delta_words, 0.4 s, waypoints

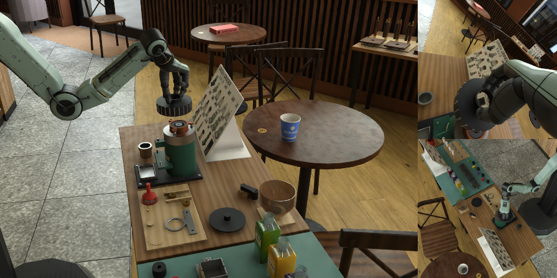R -134 582 1378, 1 100 0, 46 -1 89, 49, tips 19 20 149, 31 87 150, 7 88 149, -13 52 68. Base. Camera 1680, 0 49 87, 100 1 0

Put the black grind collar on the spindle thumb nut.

R right 19 down 20 near 54 ccw 12 close 15t503535491i498480495m500484495r500499500 B500500500
